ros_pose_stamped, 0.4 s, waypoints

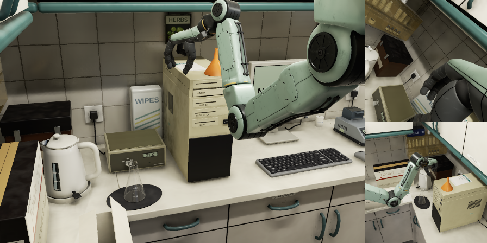R 625 -378 491, 23 -15 -96, 97 -9 24, 39, tips 20 27 149, 31 85 150, 8 85 150, -13 48 80. Camera 60 656 758, 43 -82 -38, -88 -47 1
pose: {position: {x: 0.6250, y: -0.3779, z: 0.4912}, orientation: {x: 0.737, y: 0.662, z: 0.037, w: 0.132}}
gripper: {position: 0.0395}
thumb: {thumb_x: 0.0195, thumb_y: 0.0268, thumb_z: 0.1486}
index: {index_x: 0.0307, index_y: 0.0855, index_z: 0.1500}
middle: {middle_x: 0.0083, middle_y: 0.0853, middle_z: 0.1497}
ring: {ring_x: -0.0134, ring_y: 0.0484, ring_z: 0.0797}

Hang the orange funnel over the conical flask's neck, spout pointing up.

pose: {position: {x: 0.5590, y: -0.4983, z: 0.5637}, orientation: {x: 0.855, y: 0.504, z: 0.058, w: 0.107}}
gripper: {position: 0.0394}
thumb: {thumb_x: 0.0196, thumb_y: 0.0267, thumb_z: 0.1486}
index: {index_x: 0.0308, index_y: 0.0853, index_z: 0.1500}
middle: {middle_x: 0.0083, middle_y: 0.0851, middle_z: 0.1497}
ring: {ring_x: -0.0127, ring_y: 0.0484, ring_z: 0.0799}
